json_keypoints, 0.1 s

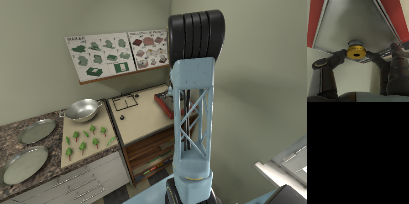R 640 -364 133, 34 -38 -86, 78 63 3, 50, tips 0 -42 176, 30 99 175, 0 31 177, -30 108 170. Camera 17 165 724, 70 -35 -63, -45 -89 0
{"arm": {"points": [599.2, -318.8, 236.7, 613.4, -385.8, 132.2, 667.4, -342.1, 134.6], "thumb": [0.0, -41.6, 175.8], "index": [30.3, 99.5, 174.9], "middle": [0.0, 31.2, 177.2], "ring": [-30.3, 107.7, 170.5]}}

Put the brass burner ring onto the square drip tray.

{"arm": {"points": [598.2, -320.7, 236.7, 619.0, -382.1, 132.1, 661.1, -347.4, 134.4], "thumb": [0.0, -14.9, 168.7], "index": [30.3, 100.0, 174.6], "middle": [0.0, -1.9, 164.2], "ring": [-30.3, 107.4, 170.7]}}
